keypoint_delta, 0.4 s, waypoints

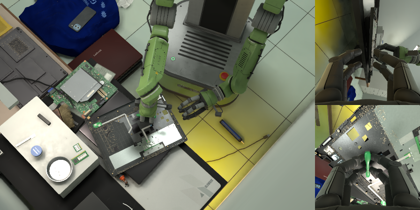R 15 1621 631, 0 100 0, -12 0 -99, 8, tips 19 -11 146, 18 13 146, -18 11 146, -18 -10 146. L 164 1639 654, -88 20 -44, -18 -98 -9, 28, tips 18 22 146, 18 -22 147, -18 -22 147, -18 22 147. Camera 1671, 3 92 39, 100 -3 0

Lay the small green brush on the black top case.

R499501500501499504500499495t500499500i500501500m500501500r500499500 L500500500499496500500504500t500500500m500501500r500500500
